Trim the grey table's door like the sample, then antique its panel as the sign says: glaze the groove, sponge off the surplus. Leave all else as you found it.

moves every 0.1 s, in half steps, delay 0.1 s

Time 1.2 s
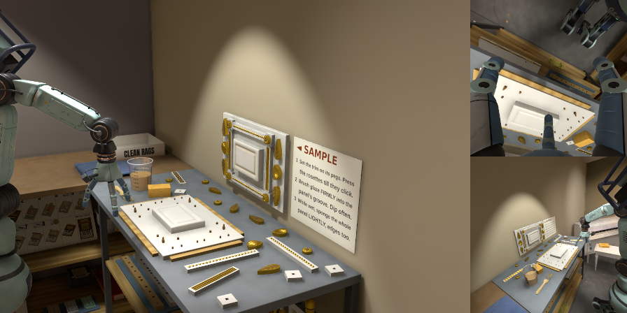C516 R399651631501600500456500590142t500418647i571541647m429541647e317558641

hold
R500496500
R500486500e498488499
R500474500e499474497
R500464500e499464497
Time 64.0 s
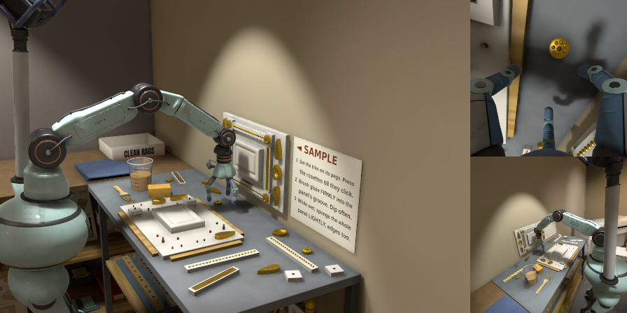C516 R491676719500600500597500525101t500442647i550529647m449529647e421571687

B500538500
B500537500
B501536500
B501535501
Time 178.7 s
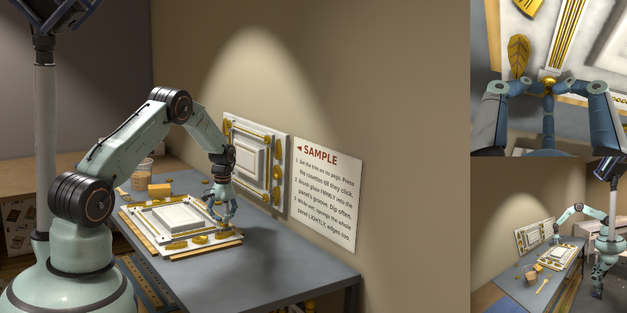C516 R493676657503600499476501597013t500484631i512507631m488507631e455562598

R500508500t500502500i497499499m502499499
R500508500t500499501i501501501m498501501
R500508500t500500501i503502502m498501502
R500512500t500499502i504502503m497502502
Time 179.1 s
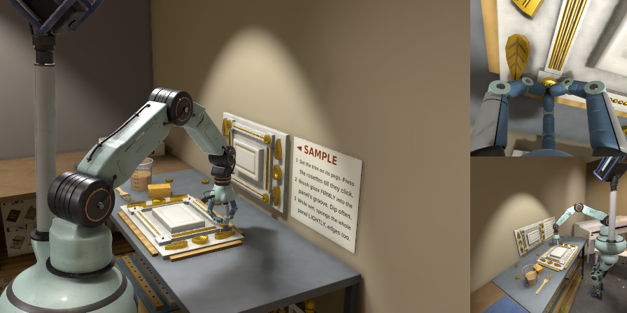C516 R493678657503600499476501597008t500486631i509505630m490506630e455563598

R500514500t500499503i504503504m497502503
R500514500i505503504
Rm496502503
Rt500498504i506503505m496502504
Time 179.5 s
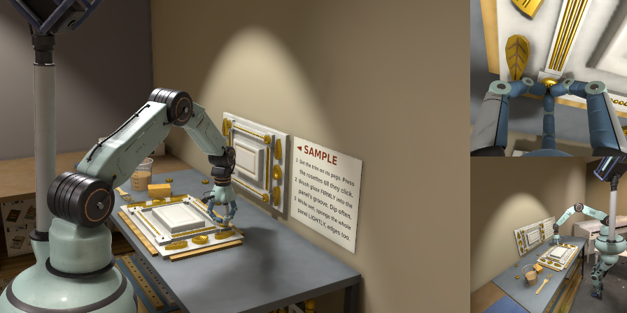C516 R493678657503600499476501597008t500487631i510506630m490507631e455563598

Ri507503505m495502504
R500512500t500497504i507504505
R499502502i508504506m494502504
R500490500t500496504m494502504
R505478496i507503505
R509468489t500494500i509505502m495503500
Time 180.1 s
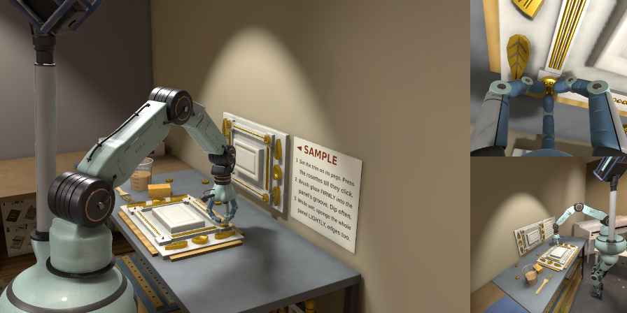C516 R493676657503600499476502597018t500484635i516509635m485508635e455562598

R522470473t500486499i511506497m489507498
R538478457i507505496m491506498
R552488439
R561492426t500498499i501501499
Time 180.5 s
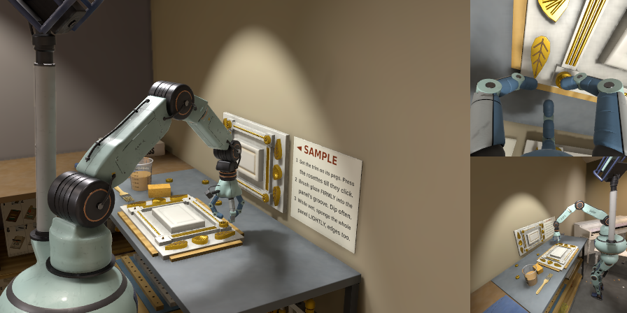C516 R499671650503600499476501597041t500472634i525515633m476514633e456558593

R566496418501500503500t500500499
R570498415t500500499
R571500416
R569500417
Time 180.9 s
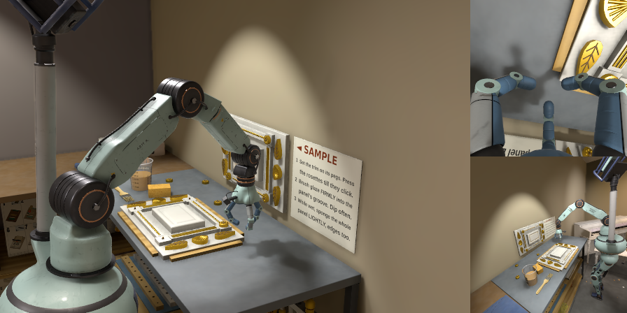C516 R514670632502600500476500597043t500471633i526515633m475515633e464554584

R571500413
R571500413
R572500414499500502500
R569500417
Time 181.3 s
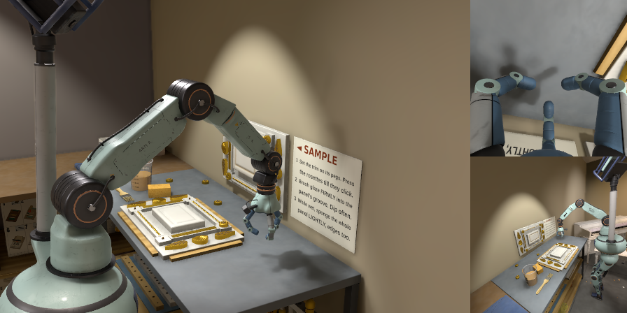C516 R529670613501600500476500597043t500471633i526515633m475515633e471554575

R569502417
R569502417
R571502413500500500500
R572500414
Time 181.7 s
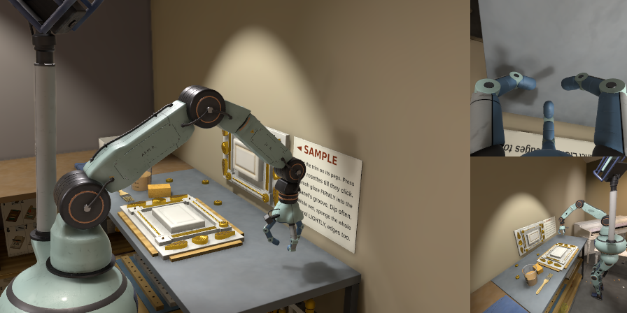C516 R545670594501600500475500597043t500471633i526515633m475515633e479557565

R570502415
R569504417
R567508420500500500500
R562512425
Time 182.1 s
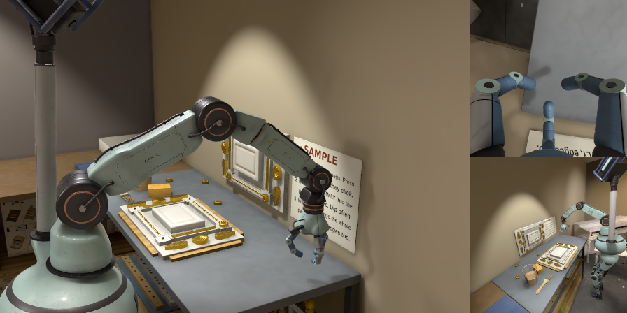C516 R560670576500600500475500597043t500471633i526515633m475515633e487563556

R554518436
R541520450
R527518467
R517514482
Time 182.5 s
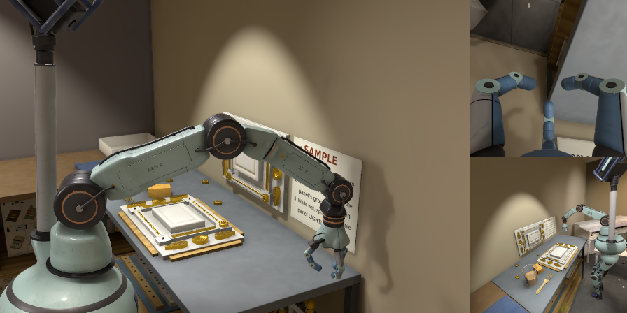C516 R571674563500600501475499597043t500471633i526515633m475515633e494572548

R507508492
R501504498
R500500500
hold
hold
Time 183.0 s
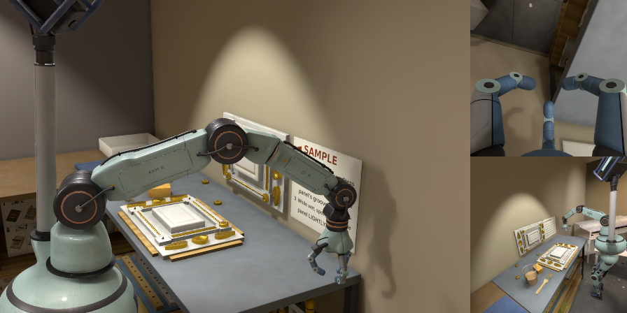C516 R572676561500600500475500597043t500471633i526515633m475515633e495575547

B500501500
B500503500
B500505500
B500507500
B500508500
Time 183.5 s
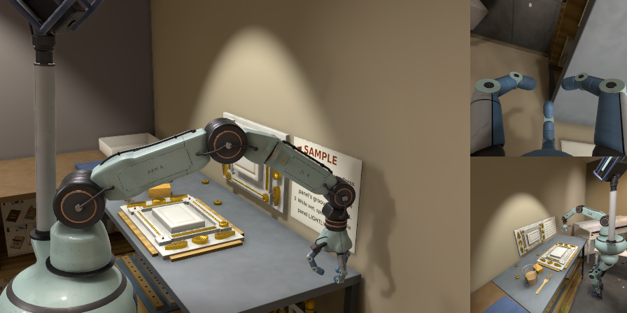C516 R571676562500600500475500597043t500471633i526515633m475515633e495575548

B500510500
B500512500
B500514500
B500515500
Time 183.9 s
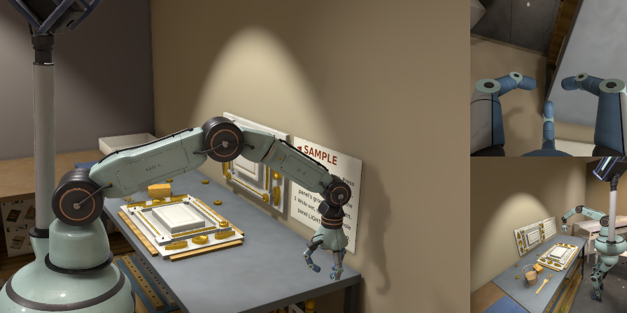C516 R569676567500600500475500597043t500471633i526515633m475515633e493575552

B500517500
B500519500
B500521500
B500522500
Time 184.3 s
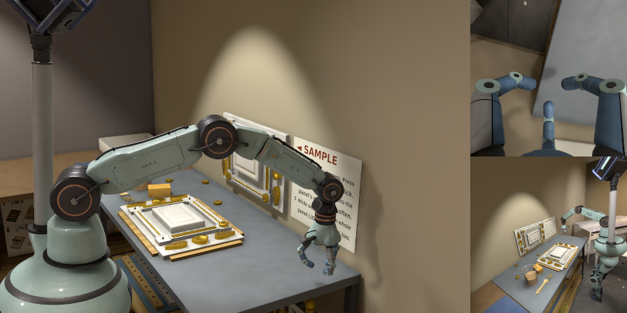C516 R565676573500600500475500597043t500471633i526515633m475515633e489575558

B500523500
B500525500
B500526500
B500528500
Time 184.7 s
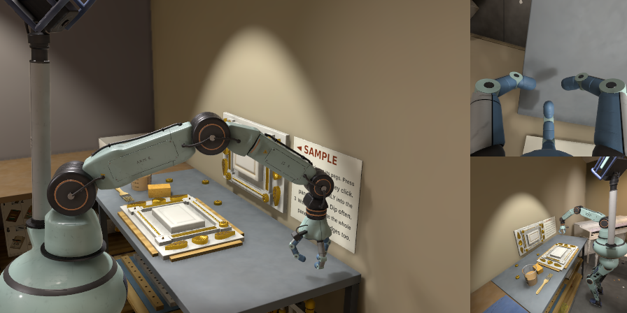C516 R560676582500600500475500597043t500471633i526515633m475515633e484575567

B501530500
B501531500
B500532500
B500533500
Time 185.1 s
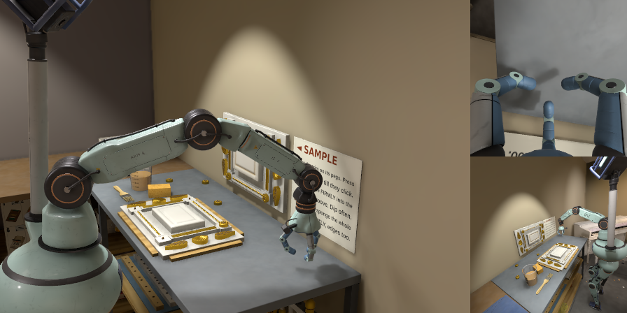C516 R554676594500600500475500597043t500471633i526515633m475515633e478575579

B500533500
B500535500
B500537500
B500537500
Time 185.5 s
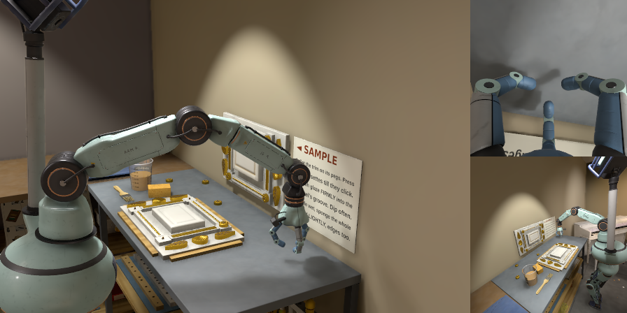C516 R547676607500600500475500597043t500471633i526515633m475515633e471575592

B500537500
B500538499
B500539499
B500539500
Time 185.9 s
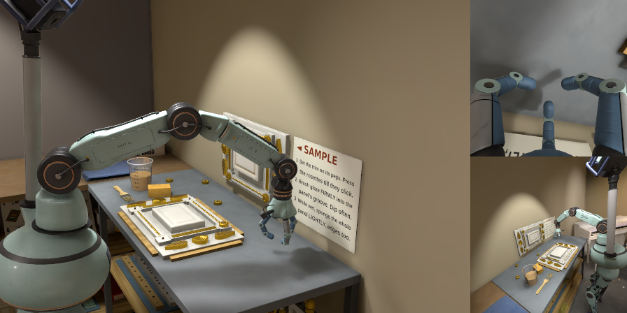C516 R539676621500600500476500597043t500471633i526515633m475515633e463575606

B500539500
B501541500
B501541500
B500541500
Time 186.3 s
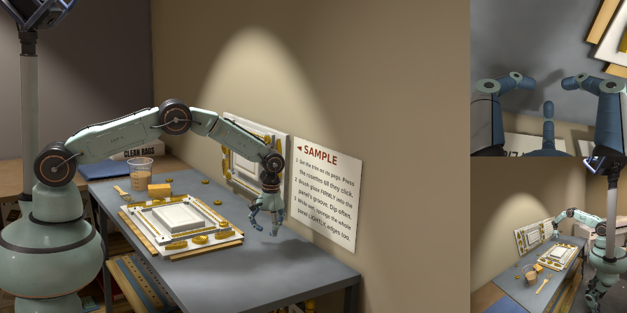C516 R531676637500600500476500597043t500471633i526515633m475515633e455575621

B500540500
B500540500
B500540500
B500540500
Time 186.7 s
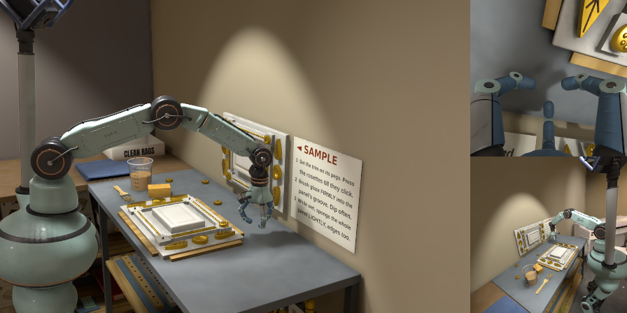C516 R522676653500600500476500597043t500471633i526515633m475515633e447575637

B500540500
B500540500
B500539500
B500539500
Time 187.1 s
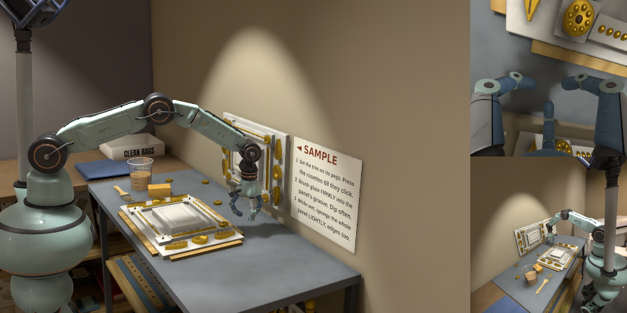C516 R514676668500600500476500597043t500471633i526515633m475515633e438575652

B500539500
B500538500
B501537500
B501535500
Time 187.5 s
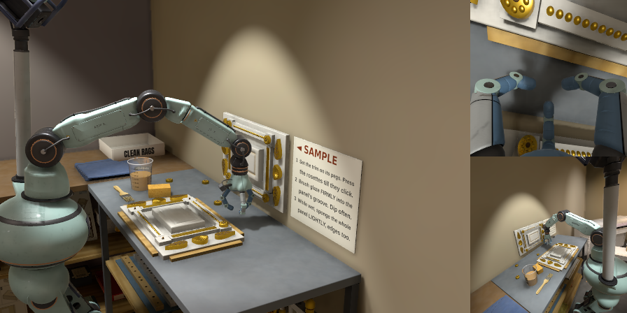C516 R506676683500600500476500597043t500471633i526515633m475515633e430575667

B500535500
B500535500
B500533500
B500532500
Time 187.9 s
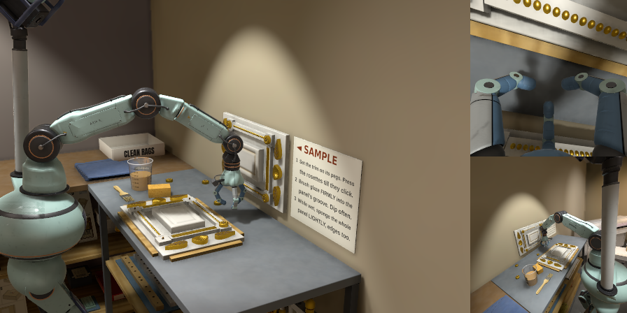C516 R499676697500600500476500597043t500471633i526515633m475515633e423575681

B500530500
B500529500
B500528500
B500527499
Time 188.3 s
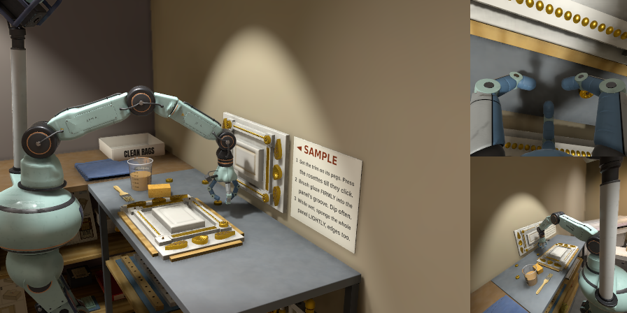C516 R492676708500600500476500597043t500471633i526515633m475515633e416575693

B500526499
B500524500
B500522501
B500520500
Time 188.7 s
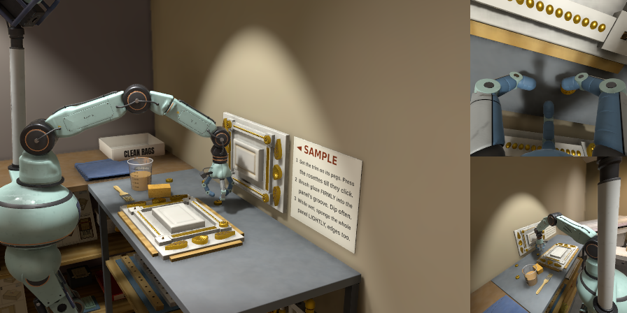C516 R487676718500600500476500597043t500471633i526515633m475515633e411575703

B500518500
B500517500
B500516500
B500514500
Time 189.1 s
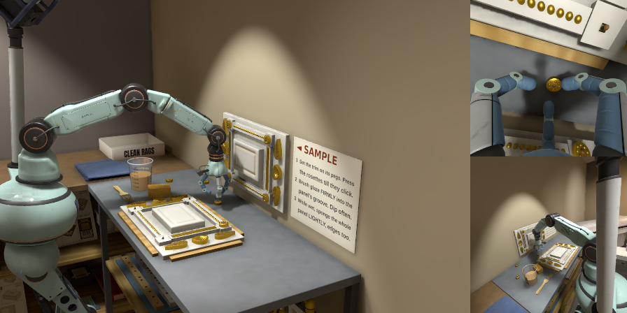C516 R483676725500600500476500597043t500471633i526515633m475515633e407575710

B500512500
B500510500
B500509500
B500507500
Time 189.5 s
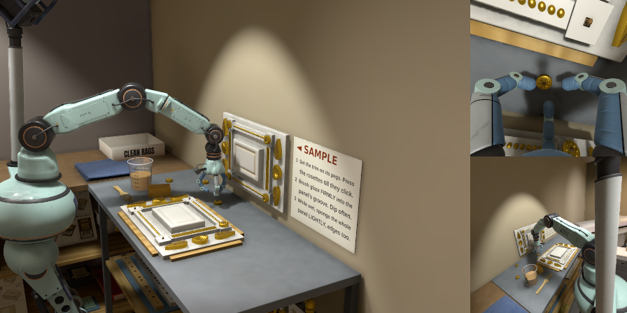C516 R481676729500600500476500597043t500471633i526515633m475515633e404575715

B500505500
B501503500
hold
hold
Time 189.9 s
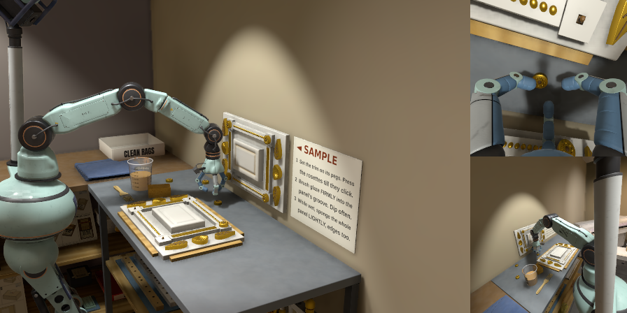C516 R480676731500600500476500597043t500471633i526515633m475515633e403575717

hold
hold
hold
hold
R505508498
